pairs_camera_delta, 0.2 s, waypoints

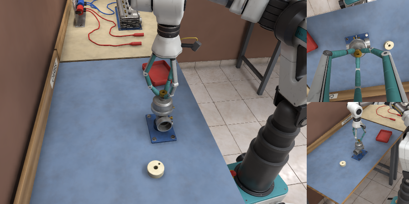R 32 -30 770, -4 76 65, -52 54 -66, 21, tips 0 -17 199, 14 9 199, -14 8 199. Camera 647, 4 -75 -66

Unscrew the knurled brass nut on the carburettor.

position x=+0 y=-1 z=+0 rotation rx=-0.1 ry=+3.1 rz=+3.3 grip=-14 thumb thumb_x=+0 thumb_y=+0 thumb_z=+0 index index_x=-1 index_y=-1 index_z=+0 middle middle_x=+1 middle_y=+0 middle_z=+0
